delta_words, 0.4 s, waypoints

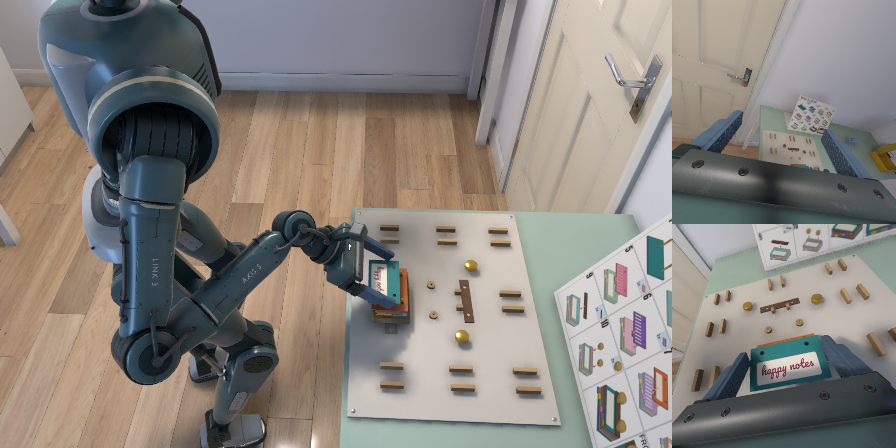R 81 845 656, 79 62 -3, -5 1 -100, 99. L 9 353 1074, 86 36 -36, -27 -27 -92, 110. Base. Camera 915, -1 73 68, 100 1 0

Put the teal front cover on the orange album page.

R right 5 down 2 tipaway 0 close 4 L right 0 B500500500
